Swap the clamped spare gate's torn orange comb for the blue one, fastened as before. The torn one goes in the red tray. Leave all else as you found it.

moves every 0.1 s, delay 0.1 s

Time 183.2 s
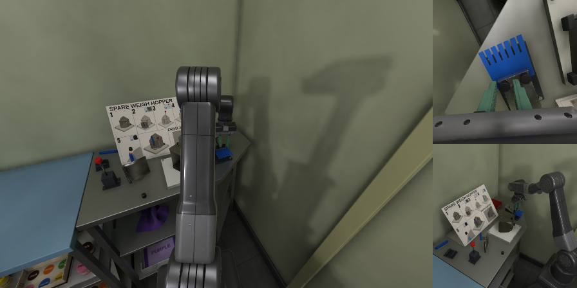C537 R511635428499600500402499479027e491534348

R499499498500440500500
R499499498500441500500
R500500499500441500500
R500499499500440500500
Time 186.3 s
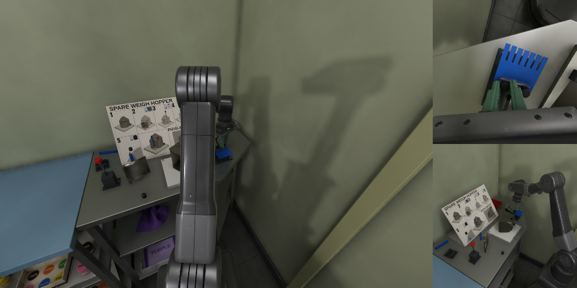C536 R511632428500600500425500434017e492531348

R500500499500559501500
R500500499500560501500
R499500499500560500500
R499500499500560500500
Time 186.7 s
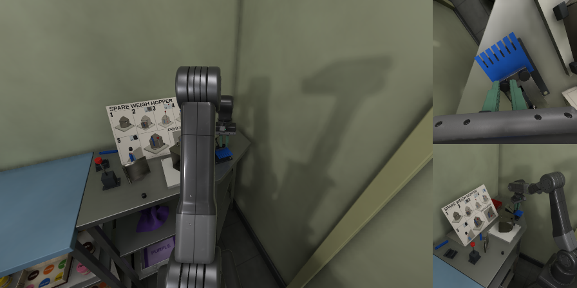C537 R511635428500600500402500518017e491534348

R499500499500560500500
R500500499500559500500
R500500499500559501500
R500500499500560501500
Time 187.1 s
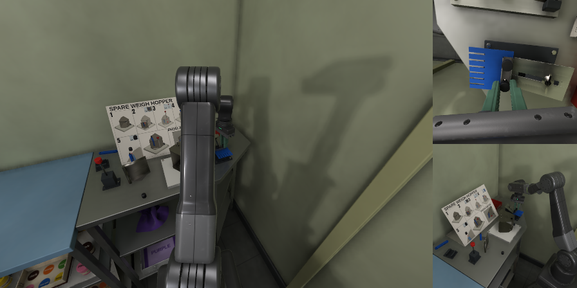C537 R511635428500600500453500588017e491534348

R499500499500560500500
R499500499500560500500
R499500499500559500500
R499500499500559500500
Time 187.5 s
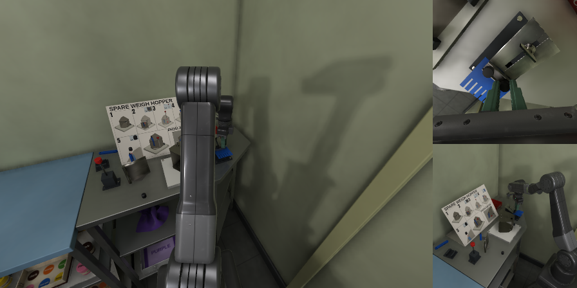C537 R511635428500600500540500592017e491534348

R499500499500558500510
R499500499500547501500
R499500499500533501500
R500500499500518500500
